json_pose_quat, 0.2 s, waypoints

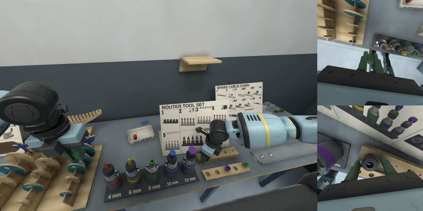R 357 -318 51, 0 0 -100, 57 -82 0, 58. L 330 211 274, 1 1 -100, -2 -100 -1, 15. Base. Head -10 36. Camera 104 -16 605, 80 -15 -58, -18 -98 0
{"right": {"position": [0.357, -0.318, 0.051], "rotation": [0.000, 0.954, 0.300, 0.002], "gripper": 0.058}, "left": {"position": [0.330, 0.211, 0.274], "rotation": [0.007, -1.000, 0.009, -0.006], "gripper": 0.015}, "base": [0.000, 0.000, 0.000], "head": [-0.179, 0.620]}

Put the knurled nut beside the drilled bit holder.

{"right": {"position": [0.357, -0.317, 0.057]}, "left": {"gripper": 0.000}}
